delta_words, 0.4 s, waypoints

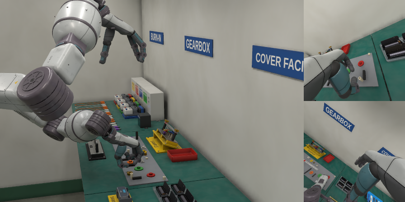R -115 151 1408, 0 100 0, 94 0 33, 119, tips 21 -14 152, 30 130 154, 6 130 155. L -107 630 1535, 6 100 4, -81 7 -59, 9, tips 24 -37 134, 26 -80 135, 9 -55 93. Base. Camera 691, -1 22 98, 100 2 0

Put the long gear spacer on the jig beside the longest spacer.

R away 1 L right 5 down 50 near 4 tipright 1t500500500m500500500 B500500500
